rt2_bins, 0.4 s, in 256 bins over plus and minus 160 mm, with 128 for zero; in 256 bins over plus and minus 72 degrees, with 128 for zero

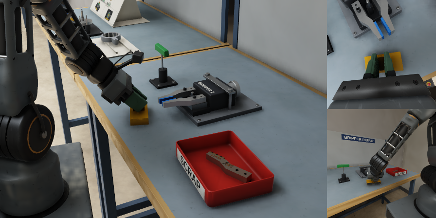R 347 206 42, 69 -12 -72, -19 -98 -1, 16. Base. Camera 177 -724 509, 22 86 -46, 96 -26 -3

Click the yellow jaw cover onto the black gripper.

0 128 128 137 128 128 128 255 128 128 128
